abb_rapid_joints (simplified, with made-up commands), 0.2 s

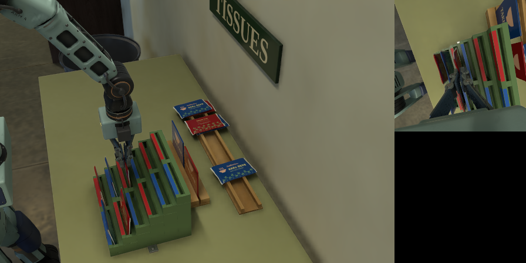R joints 45 26 41 130 -15 31 -84, 384 -10 146, 0 16 -99, 100 -1 0, 2. Torso joints 432. Base. Camera 274 -968 971, 25 75 -61, 95 -32 -1
MoveAbsJ [45.0,26.2,41.0,130.3,-14.5,31.4,-83.9], v10, fine, tool0;
g_MoveTo 2.4;
Set_torso [431.6];
Set_base [0.0,0.0,0.0];

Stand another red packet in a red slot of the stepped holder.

MoveAbsJ [35.2,24.2,35.1,131.4,-20.2,29.8,-74.5], v200, fine, tool0;
g_MoveTo 3.9;
Set_base [-0.2,-0.1,0.0];
